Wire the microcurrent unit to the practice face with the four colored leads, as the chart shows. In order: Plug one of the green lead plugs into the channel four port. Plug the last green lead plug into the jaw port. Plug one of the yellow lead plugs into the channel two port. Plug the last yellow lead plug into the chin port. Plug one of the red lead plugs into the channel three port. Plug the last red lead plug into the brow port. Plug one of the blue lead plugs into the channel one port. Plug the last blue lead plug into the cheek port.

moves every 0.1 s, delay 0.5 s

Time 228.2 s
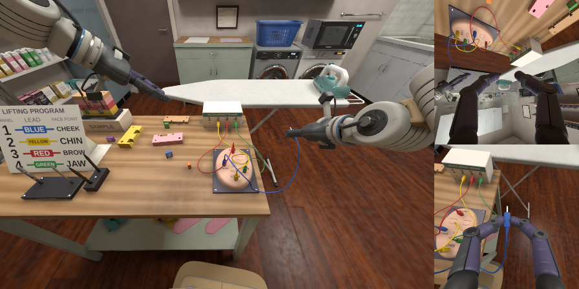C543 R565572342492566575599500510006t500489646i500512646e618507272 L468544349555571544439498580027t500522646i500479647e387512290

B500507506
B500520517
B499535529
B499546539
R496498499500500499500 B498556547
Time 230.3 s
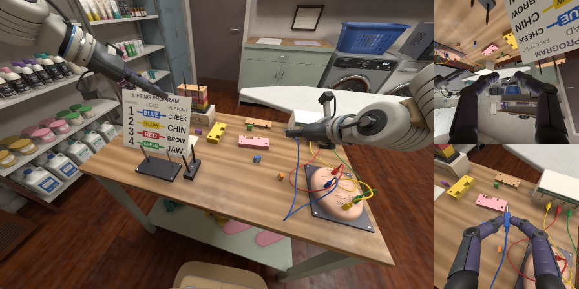C543 R565572342492566575599500510006t500489646i500512646e617507272 L466542349556569545437500578027t500522646i500479647e385513289

R516505512495507499500
R526510520491511498500
R532513526489515498500
R537515529489517497500t500513494i500478489
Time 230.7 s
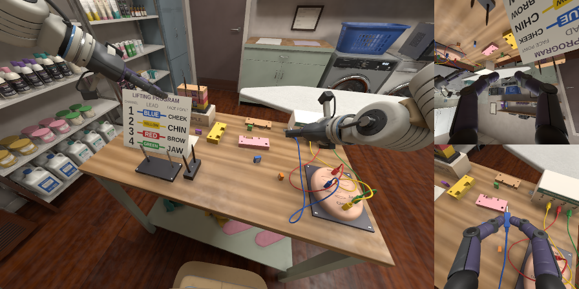C543 R565572342492566575599500510006t500489646i500512646e617507272 L466542349556569545437500578027t500522646i500479647e385513289

R537518530490517496500t500516492i500474486
R533524529492516496500t500519490i500470483
R530532528494514496500t500522488i500467480
R520537522497508497500t500524486i500464476
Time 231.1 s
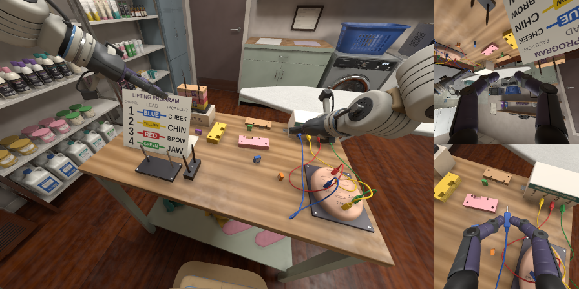C543 R573576349502573569600499499006t500489646i500512646e616508274 L466542349556569545437500578027t500522646i500479647e385513289

R512540517t500526484i500461473
R505532510
R502521506
R501509502
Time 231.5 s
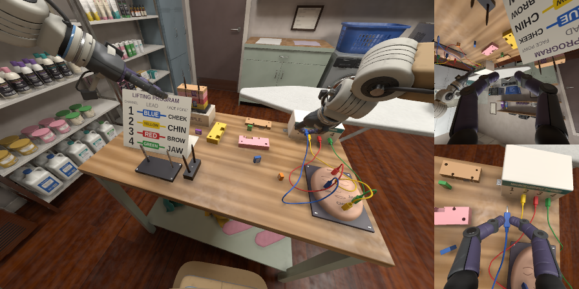C543 R588586361520581555597492476006t500489645i500512646e607512282 L466542349556569546437500578027t500522646i500479647e385513289

R501503500501500500500t500521489i500467480
Rt500515493i500475487
Rt500511496i500480491
Rt500511495
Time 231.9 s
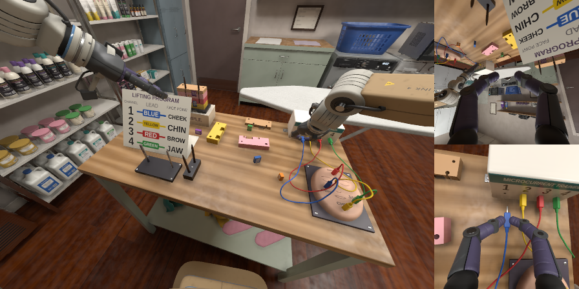C543 R592601368524582552595490471005t500490645i500512646e602523288 L466542349556569545437500578027t500522646i500479647e385513288

hold
hold
hold
R501500505
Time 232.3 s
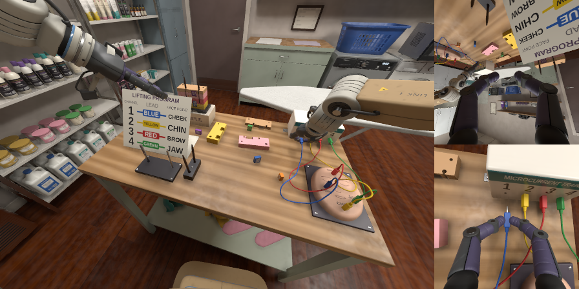C543 R593603369524582552595490471006t500489645i500512646e602525289 L466542349556569545437500578027t500522646i500479647e385513288

R502502511
R503503514
R503502513
R503500509
R502499505
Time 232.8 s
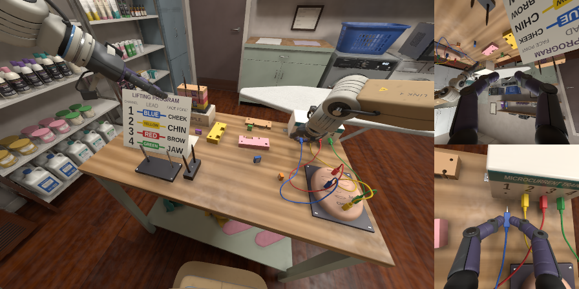C543 R593603369524582552595490471006t500489646i500512646e602525289 L466542349556569545437500578027t500522646i500479647e385513288

R502498504
R502498503
hold
R501498500t500514493i500479489
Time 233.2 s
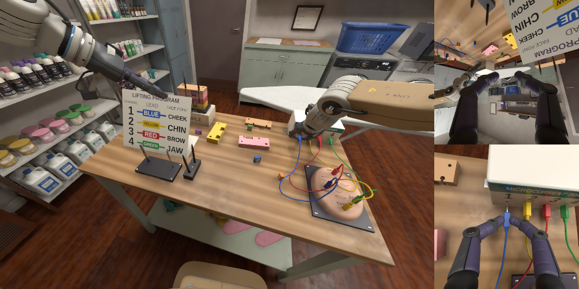C543 R593604374524582552595490471006t500489646i500512646e597527291 L466542349556569545437500578027t500522646i500479647e385513288

R501499500t500517492i500475487
Rt500519490i500471484
Rt500523487i500466479
R502498501t500526485i500463475
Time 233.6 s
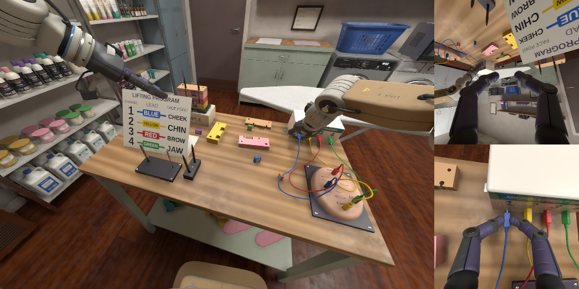C543 R594604377524582552595490472006t500489646i500512646e595528292 L466542349556569545437500578027t500522646i500479647e385513288

R502498502t500526484i500461473
R502499502
Ri500461474
R501499500
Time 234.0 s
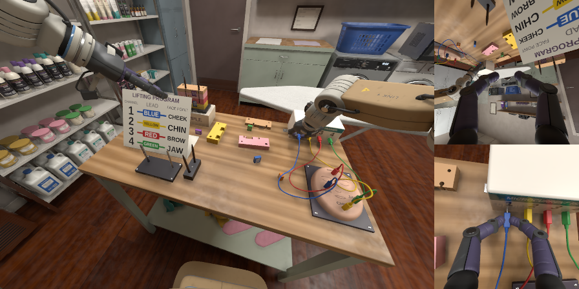C543 R594604377524582552595490471006t500489645i500512646e595529292 L466542349556569545437500578027t500522646i500479647e385513289

hold
hold
R501499500
R502499502
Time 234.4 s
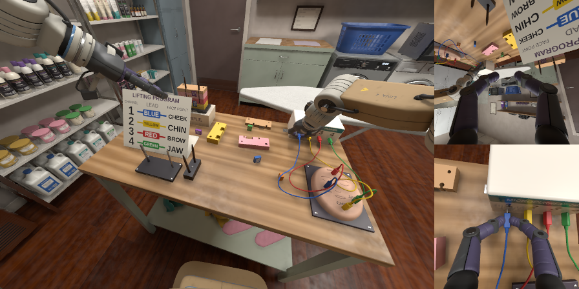C543 R595604378524582552595490471005t500490645i500511646e594529292 L466542349556569545437500578027t500522646i500479647e386513289

R502499503
R502499504
R503499504
R503499505
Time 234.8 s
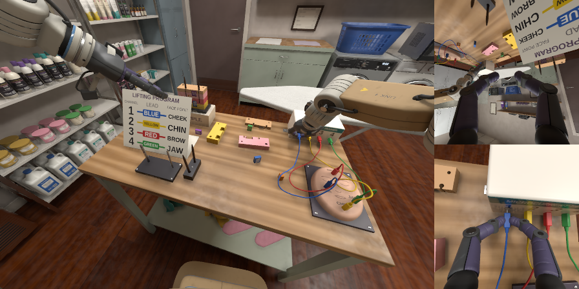C543 R594604378524582552595490471005t500490645i500511646e594529292 L466542349556569545437500578027t500522646i500479647e385513289

R503499506
R504499507
hold
hold
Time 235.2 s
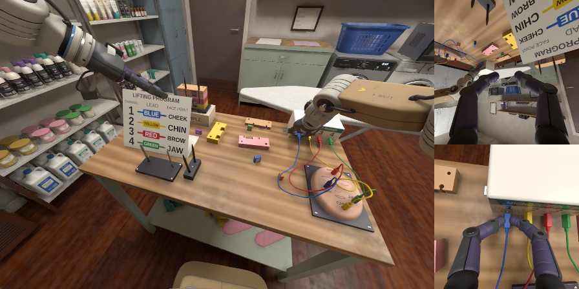C543 R595604379524582552595490472005t500490645i500512646e593530293 L466542349556569545437500578027t500522646i500479647e386513289

hold
R502498501
R501498499
R501498497
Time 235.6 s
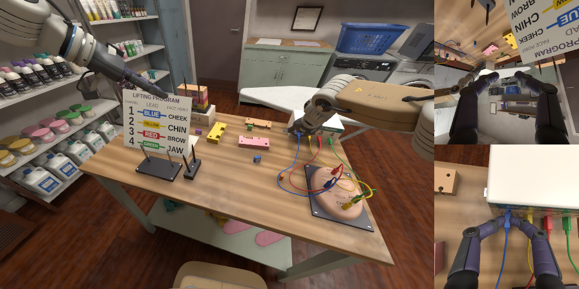C543 R595604380524582551595490472005t500490644i500512646e591531294 L466542349556569545437500578027t500522646i500479647e386513289

R500498496
hold
Rt500524486i500464477
Rt500521489i500467481
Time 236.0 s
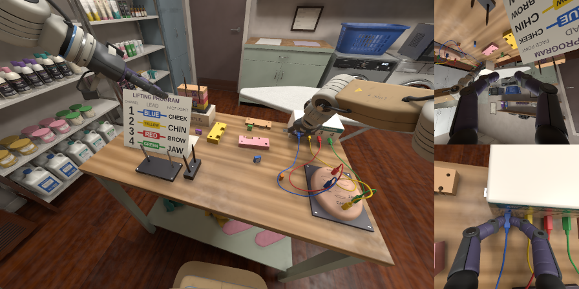C543 R595604380524582552595490471005t500490645i500512646e592531294 L466542349556569545437500578027t500522646i500479647e386513289

Rt500517492i500473486
Rt500514493i500478489
R500499497t500505498i500492497
Rt500499500i500501500
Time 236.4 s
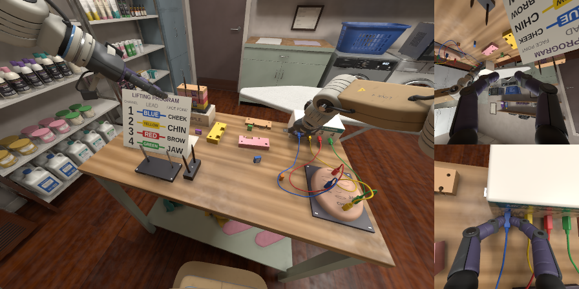C543 R595604379524582552595490471005t500490645i500512646e593530292 L466542349556569545437500578027t500522646i500479647e385513288

Rt500497500i500503500
Rt500497499i500503499
Ri500502499
Ri500501500
Rt500499501
R501497497t500494501i500505501
R500489495t500493501
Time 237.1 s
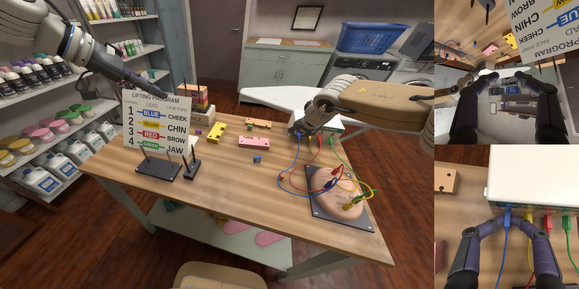C543 R595604379524582552595490471010t500487646i500514647e593530292 L466542349556569545437500578027t500522646i500479647e385513288

R499478491i500505501
R497465486i500503500
R495457481500498501500
R493454475501495502500
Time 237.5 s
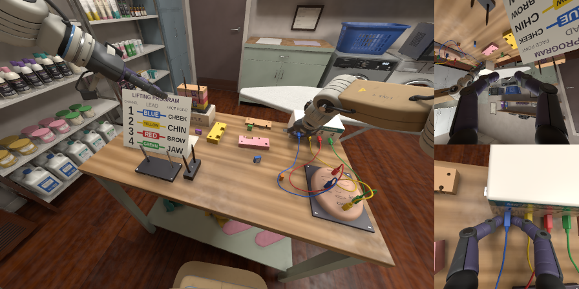C543 R595604379524582552595490471015t500485645i500516646e593530292 L466542349556569545437500578027t500522646i500479647e385513288

R492454470502493502500
R491457466503491502500e527471473
R490459465503490503500
R489459464504490503500
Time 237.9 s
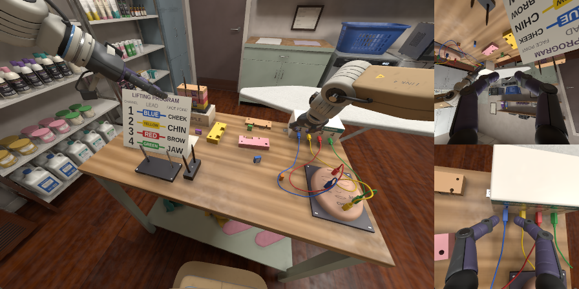C543 R594594375524581553595490472026t500479646i500521647e597523290 L466542349556569545437500578027t500522646i500479647e385513288

R489459465504490503500
R490459464504490502500
R489459464504490502500
R489461465505490502500
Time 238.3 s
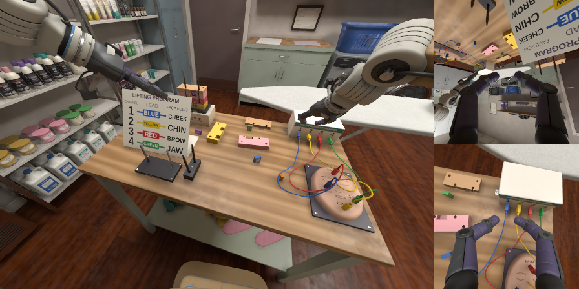C543 R589575363516579559598494482027t500478646i500521646e607510280 L466542349556569545437500578027t500522646i500479647e385513288

R489461466505490502500
R492469473504492501500
R494477481503494501500
R496487489
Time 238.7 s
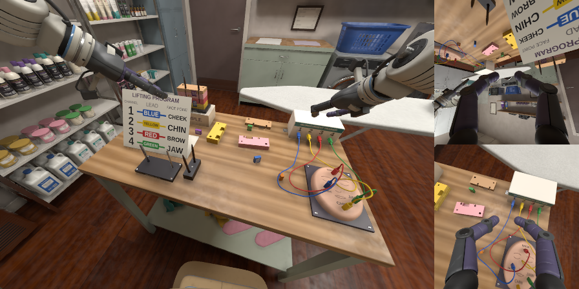C543 R584557347503575566600498498027t500478646i500521646e620501264 L466542349556569545437500578027t500522646i500479647e385513289

hold
hold
hold
hold
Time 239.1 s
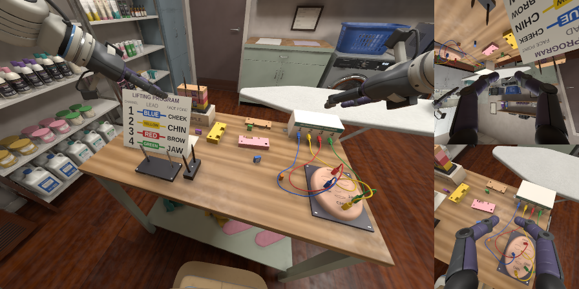C543 R580544336493570571600500510027t500478646i500521646e626499254 L466542349556569545437500578027t500522646i500479647e385513289

hold
hold
hold
hold
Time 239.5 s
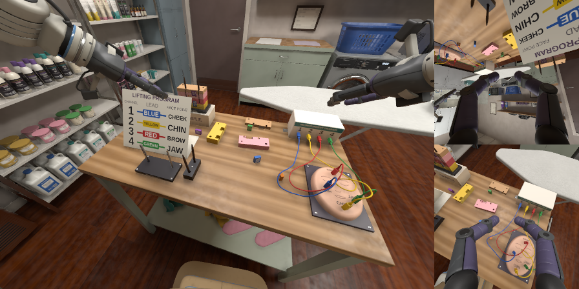C543 R579542335493570571599500510027t500478646i500521646e626499253 L466542349556569545437500578027t500522646i500479647e385513289

hold
hold
hold
hold
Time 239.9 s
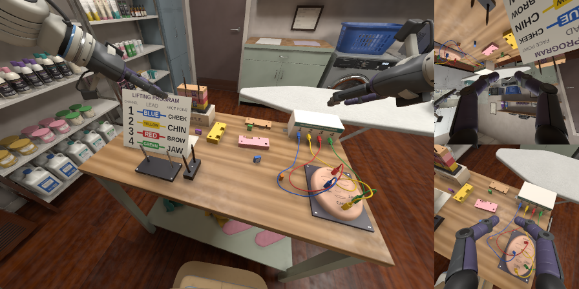C543 R579542335493570571599500510027t500478646i500521646e626499253 L466542349556569545437500578027t500522646i500479647e385513289

hold
hold
hold
hold
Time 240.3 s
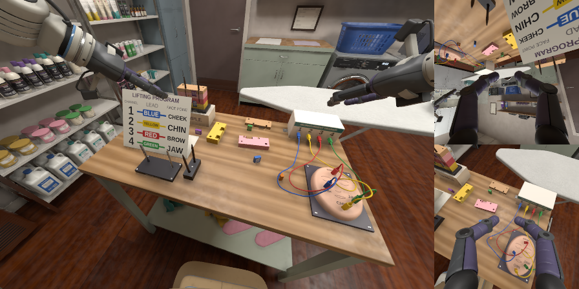C543 R579542335493570571599500510027t500478646i500521646e626499253 L466542349556569545437500578027t500522646i500479647e385513289

done
